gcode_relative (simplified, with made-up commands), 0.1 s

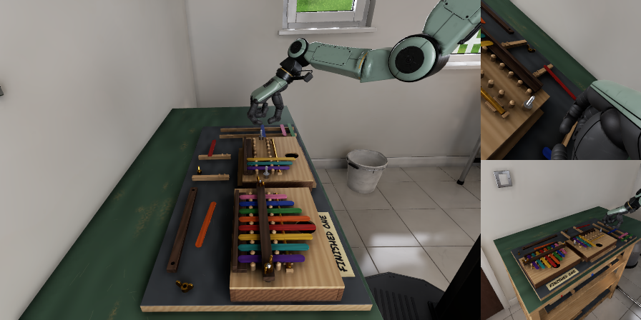R 619 -213 80, 0 1 -100, 89 46 1, 7, tips 22 38 129, 24 76 131, 8 53 89, -13 49 80. Camera 431 629 434, 28 -82 -50, -95 -30 -3

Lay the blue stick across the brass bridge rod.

G91 G1 X2.9 Y-7.4 Z-6.5 A0.1 B0.1 C-2.6 S7.6
